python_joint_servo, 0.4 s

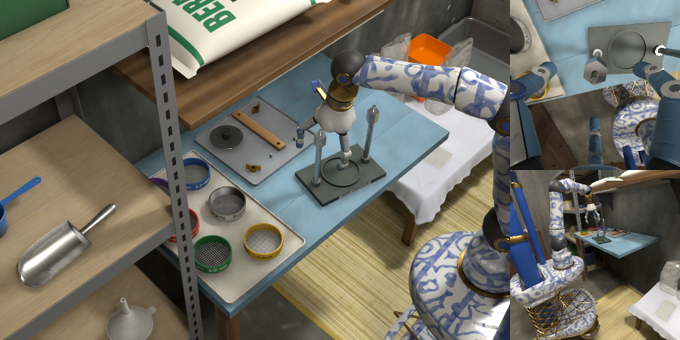R joints -20 7 -1 88 -2 77 160, 482 149 943, 13 0 -99, -76 -64 -10, 108, tips 0 -62 147, 53 31 147, -53 31 147. Torso joints 299. Base. Camera -151 1088 2091, 45 -50 -74, -74 -67 0
arm.servo_j([-0.350, 0.124, -0.009, 1.541, -0.038, 1.340, 2.791])
arm.gripper.move(0.108)
arm.move_thumb(0.000, -0.062, 0.147)
arm.move_index(0.053, 0.031, 0.147)
arm.move_middle(-0.053, 0.031, 0.147)
torso.move(0.299)
base.move(0.000, 0.000, 0.000)

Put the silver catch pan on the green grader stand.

arm.servo_j([-0.375, 0.066, 0.004, 1.610, -0.044, 1.333, 2.830])
arm.move_index(0.054, 0.031, 0.147)
arm.move_middle(-0.054, 0.031, 0.147)
